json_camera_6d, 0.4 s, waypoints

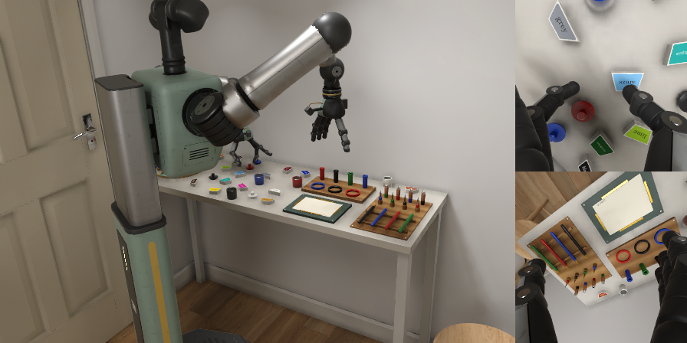R 243 -99 1603, 6 92 38, -48 -31 82, 126, tips 0 -75 145, 23 74 147, 0 74 147, -23 74 147. L -46 -47 2072, 18 97 15, -94 22 -27, 49, tips 0 34 145, 23 -100 132, 0 -33 147, -23 -103 129. Base. Camera 797, -6 -92 -38
{"right": {"position": [0.243, -0.099, 1.603], "rotation": [-0.875, 0.233, -0.425, -0.480, -0.306, 0.822], "gripper": 0.126, "thumb": [0.000, -0.075, 0.145], "index": [0.023, 0.074, 0.147], "middle": [0.000, 0.074, 0.147], "ring": [-0.023, 0.074, 0.147]}, "left": {"position": [-0.046, -0.047, 2.072], "rotation": [0.294, 0.096, -0.951, -0.938, 0.217, -0.269], "gripper": 0.049, "thumb": [0.000, 0.034, 0.145], "index": [0.023, -0.100, 0.132], "middle": [0.000, -0.033, 0.147], "ring": [-0.023, -0.103, 0.129]}, "base": [0.000, 0.000, 0.000]}

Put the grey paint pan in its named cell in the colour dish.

{"right": {"position": [0.243, -0.100, 1.604], "rotation": [-0.875, 0.232, -0.425, -0.480, -0.306, 0.822], "gripper": 0.126, "thumb": [0.000, -0.075, 0.145], "index": [0.023, 0.074, 0.147], "middle": [0.000, 0.074, 0.147], "ring": [-0.023, 0.074, 0.147]}, "left": {"position": [0.025, -0.018, 2.038], "rotation": [0.635, -0.165, -0.755, -0.676, 0.354, -0.646], "gripper": 0.050, "thumb": [0.000, 0.034, 0.145], "index": [0.023, -0.103, 0.128], "middle": [0.000, -0.033, 0.147], "ring": [-0.023, -0.103, 0.129]}, "base": [0.000, 0.000, 0.000]}
